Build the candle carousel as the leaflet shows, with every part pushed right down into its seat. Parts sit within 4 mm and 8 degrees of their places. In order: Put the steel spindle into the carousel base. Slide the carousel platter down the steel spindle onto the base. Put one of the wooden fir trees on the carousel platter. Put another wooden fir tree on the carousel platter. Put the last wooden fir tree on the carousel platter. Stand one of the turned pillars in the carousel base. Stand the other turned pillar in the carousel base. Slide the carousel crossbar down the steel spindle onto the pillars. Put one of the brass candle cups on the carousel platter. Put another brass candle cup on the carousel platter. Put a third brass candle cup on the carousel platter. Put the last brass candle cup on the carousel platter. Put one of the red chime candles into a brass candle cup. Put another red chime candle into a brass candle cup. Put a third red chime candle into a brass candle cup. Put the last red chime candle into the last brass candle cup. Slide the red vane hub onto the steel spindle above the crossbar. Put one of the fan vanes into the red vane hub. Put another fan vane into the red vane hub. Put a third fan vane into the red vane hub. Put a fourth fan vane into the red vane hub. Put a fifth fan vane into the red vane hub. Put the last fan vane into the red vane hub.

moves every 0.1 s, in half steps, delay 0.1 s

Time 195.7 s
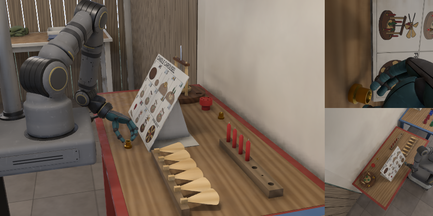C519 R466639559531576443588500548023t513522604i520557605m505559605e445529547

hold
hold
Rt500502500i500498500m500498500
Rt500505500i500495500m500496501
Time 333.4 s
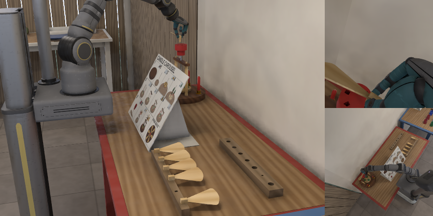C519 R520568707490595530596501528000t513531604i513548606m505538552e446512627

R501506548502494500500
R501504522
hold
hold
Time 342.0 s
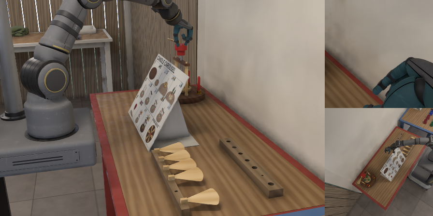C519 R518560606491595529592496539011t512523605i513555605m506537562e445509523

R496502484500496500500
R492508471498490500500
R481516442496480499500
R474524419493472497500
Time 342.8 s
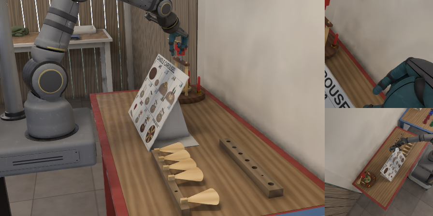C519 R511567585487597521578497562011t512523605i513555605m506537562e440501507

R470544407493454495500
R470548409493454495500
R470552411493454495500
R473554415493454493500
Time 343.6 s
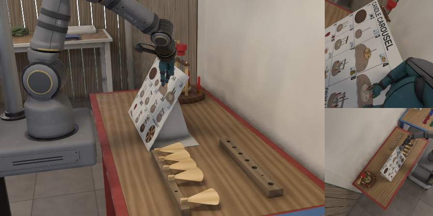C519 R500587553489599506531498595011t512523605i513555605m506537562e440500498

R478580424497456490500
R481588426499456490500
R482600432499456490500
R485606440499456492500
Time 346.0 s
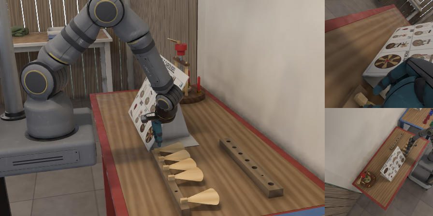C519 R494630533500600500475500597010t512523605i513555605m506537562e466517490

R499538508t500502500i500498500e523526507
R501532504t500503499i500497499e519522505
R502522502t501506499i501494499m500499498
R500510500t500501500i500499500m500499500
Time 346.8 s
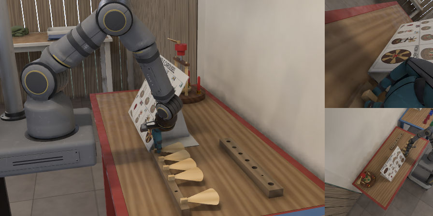C519 R494636534500600500475500597004t513527604i513552605m506536562e470521491

Rt501506498i501494498m500500499
Rt500502500i500498500m500501501
Ri500500501
Rt500501500i500499500m499500500
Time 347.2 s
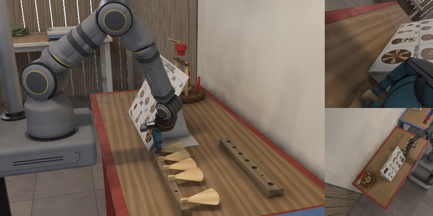C519 R494636534500600500475500597002t513529604i513550605m506537562e470521491

Rt501505498i501495498m500500497
Rt501507497i501494497
Rt500508498i501493498
Rm500500497
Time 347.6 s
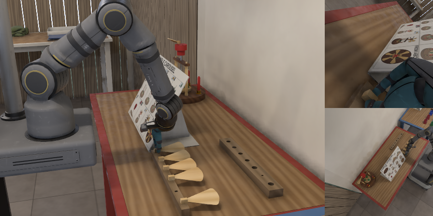C519 R494636534500600500475500597000t513530603i514549604m506537560e470521491

hold
Rm500500497
Rt501507498m500500497
hold
R500498500
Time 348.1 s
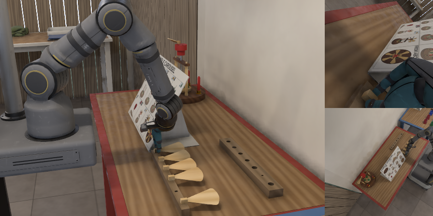C519 R494636534500600500475500597000t513531604i513549605m506537556e470521491

R500486500m500500498
R500472500
R502448502500504500500
R507428505500512500500
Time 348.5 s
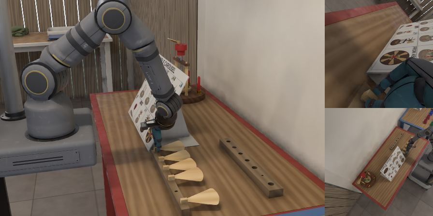C519 R494633534500600500475500597000t513531604i513549605m506537554e467518491

R516404514500524500500
R524390523500534500500
R529388528500540500500
R529394530500544502500
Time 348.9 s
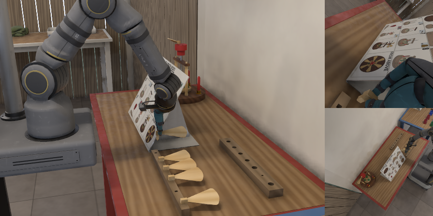C519 R497615537500600500491500600000t513531604i513549605m506537554e454507494

R529402530500546502500
R529408530500546500500
R531410530500546500500
R531412530500544500500
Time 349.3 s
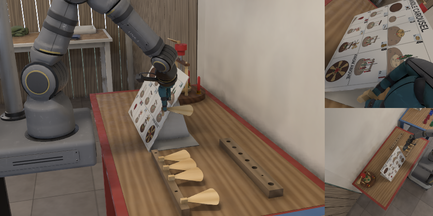C519 R501600542500600500517500599000t513531604i513549605m506537554e444502496

R530414528502544500500
R529416528502546500500
R529418528500546500500
R531418530500546500500
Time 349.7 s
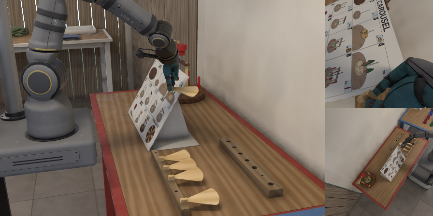C519 R507582548500600500547500588000t513531604i513549605m506537554e432498499

R531418530500544500500
R529422528500542500500
R521438521500532500500
R517458516502522500500
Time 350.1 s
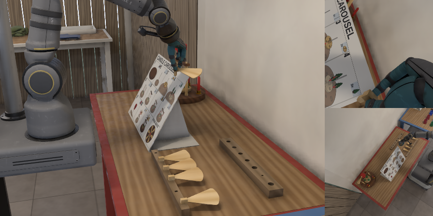C519 R512567554500600499569500572000t513531604i513549605m506537554e429498500

R509478507502512500500
hold
hold
hold
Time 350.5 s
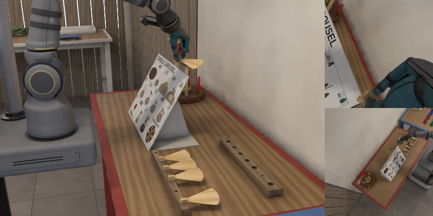C519 R514563555500600500574500567000t513531604i513549605m506537554e429498500

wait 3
R502500498
hold
hold
B500502500
B501507500
B502515500
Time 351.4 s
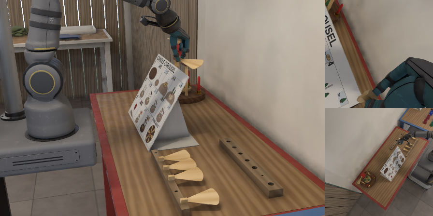C519 R514563555500600500574500567000t513531604i513549605m506537554e429498501

B504524500
B505532501
B506540501
B507547501
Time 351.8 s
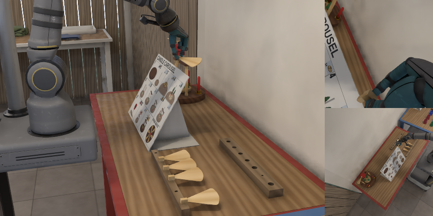C519 R513563566500600500574500567000t513531604i513549605m506537554e428498514

B508553501
B509558501
B510563501
B511567501
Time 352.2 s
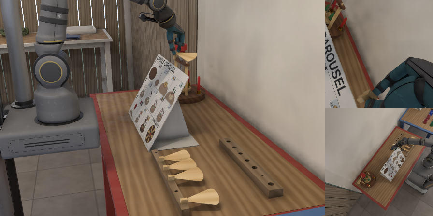C519 R511563590500600500574500567000t513531604i513549605m506537554e426498538

B511570501
B511572501
B511573501
B511573501
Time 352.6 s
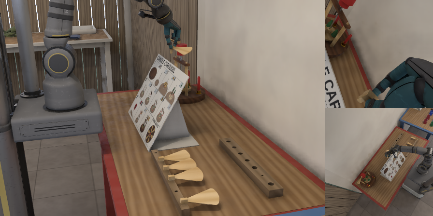C519 R509563616500600500574500568000t513531604i513549605m506537554e424498560

B511572501
B511570501
R502500498 B510567501
B510563501
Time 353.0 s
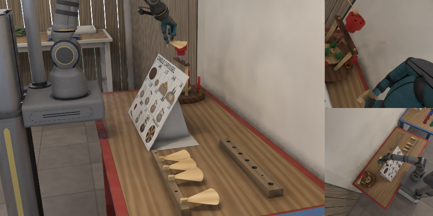C519 R506563647500600500573500568000t513531604i513549605m506537554e422498591

B509557501
B508551501
B507545501
B506539501
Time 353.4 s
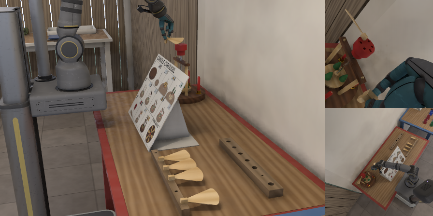C519 R504563674500600500573500568000t513531604i513549605m506537554e419498620

B505531500
B503523500
B502514500
hold
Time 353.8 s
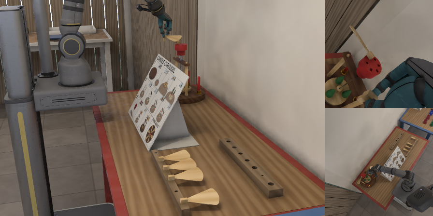C519 R502563687500600500573500568000t513531604i513549605m506537554e418498631

hold
hold
hold
hold
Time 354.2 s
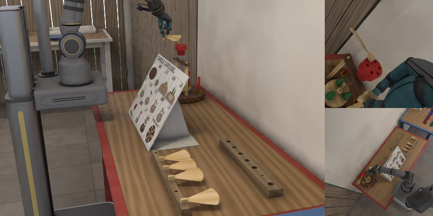C519 R502563687500600500573500568000t513531604i513549605m506537554e418498631

hold
hold
R508498503500504500500
R517496510500508500500
R533494522500516500500
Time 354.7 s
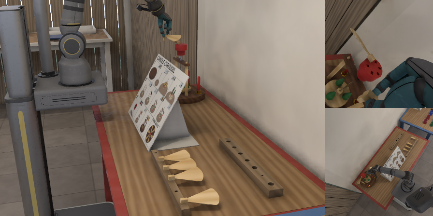C519 R503563687500600500574500567000t513531604i513549605m506537554e419498631

R549496532498524498500
R562504542497532496500
R571514547495534495500
R569522547495532495500
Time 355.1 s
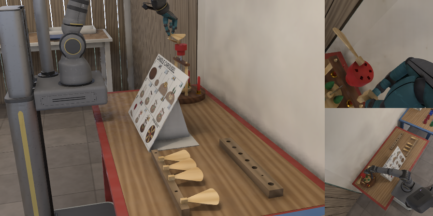C519 R512563694501600499584500555000t513531604i513549605m506537554e429501636

R562528542497528496500
R544526528499520496500
R526520517500512498500
R511510505
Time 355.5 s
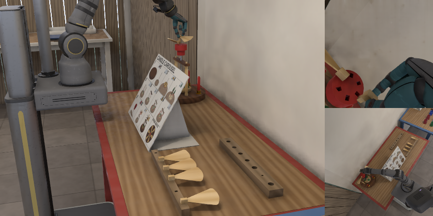C519 R522568701502600497591499541000t513531604i513549605m506537554e438506642

hold
hold
hold
hold
hold
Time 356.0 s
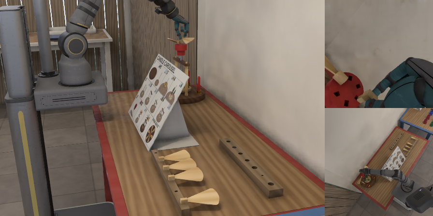C519 R523569701502600497592499540000t513531604i513549605m506537554e438506643

R502500500
R504502499502500498500
R506504501
R506506501
R506506501
R504508499500500498500
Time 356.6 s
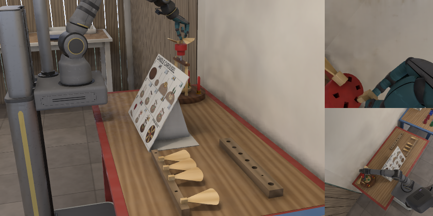C519 R524570702503600497592498540000t513531604i513549605m506537554e439506643

R504508497
R502508498
R502508498
R500508498
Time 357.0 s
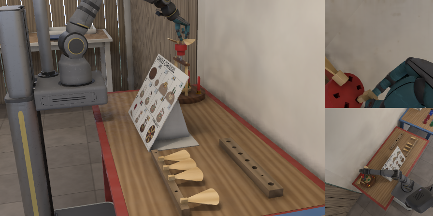C519 R524571702504600497592497540000t513531604i513549605m506537554e439507644

R500510498
R500512500
R500514500
R502512498
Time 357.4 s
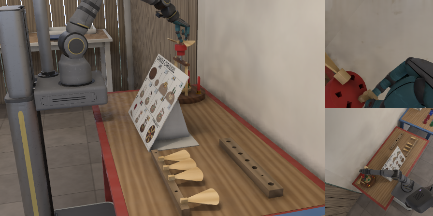C519 R524573702504600497592497540000t513531604i513549605m506537554e439507644

R502510498
R502508498
R500506498
hold
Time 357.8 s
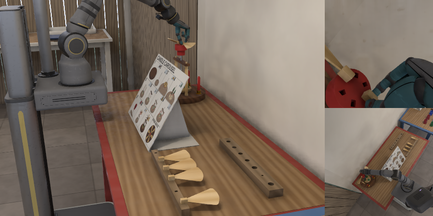C519 R524575702504600497592497540000t513531604i513549605m506537554e439507644

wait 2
Rt501505498i501494498m500501499
Rt500502500i500498500m500500499
Rt500499500i500501500m500499500
Rt500499500i500501500m500499501
Rt500498500i500502500
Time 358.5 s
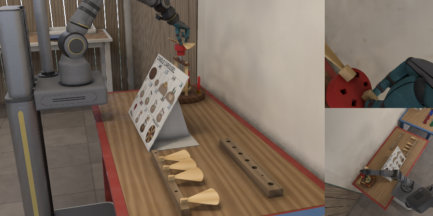C519 R524575702504600497592497540001t513529604i513550605m506537553e439507644

Rt500498500i500503500
Rt500496500i500504500
Rt500496500m500500502
Rm500498503
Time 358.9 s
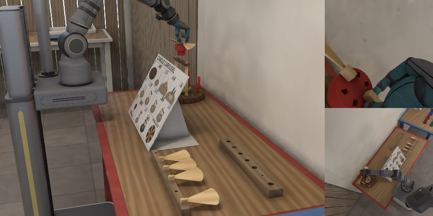C519 R524576702504600497592497540006t513526604i513554605m506537554e439507644

Rt500498500m500500505
hold
Rt500499500m500500503
Rm500500502
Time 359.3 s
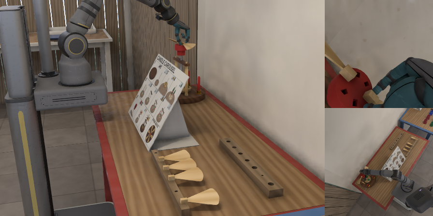C519 R524575702504600497592497540008t512524604i513555605m506536560e439507644

hold
Rm500500502
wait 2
R502486500m499501501
R502472500
R500456498
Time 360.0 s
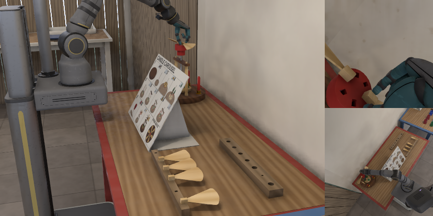C519 R524573702504600497592497540009t512524604i513555605m505536562e439507644

R499454494
R494462475502506502500m500500501
R491476451500512502500
R485484417500522500500
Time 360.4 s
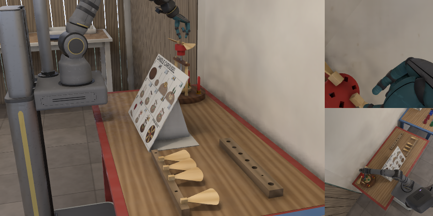C519 R523567698504600498593497537009t512524604i513555605m505536562e436505642

R479488394500528500500
R477492378500534502500
R477494374500538502500
R477496378500540502500
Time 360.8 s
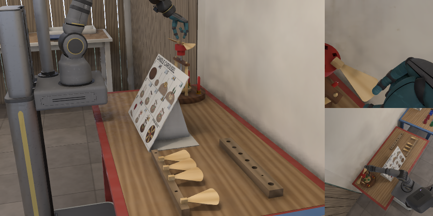C519 R519565678503600497598497518009t512524604i513555605m505536563e426500635

R479496390500538502500
R484498415500530502500
R490498445500520502500
R496500470498510500500
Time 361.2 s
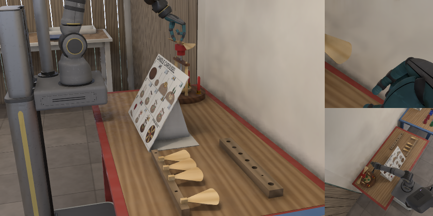C519 R516565661502600498600498498009t512524604i513555605m505536563e419498631

hold
hold
hold
hold
hold
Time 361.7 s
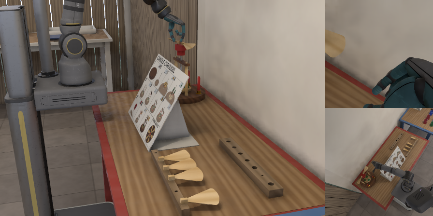C519 R516564660502600497600498496009t512524604i513555605m505536563e419498631

R502498500
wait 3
B499498500
B498490500
B495480500
B492469500
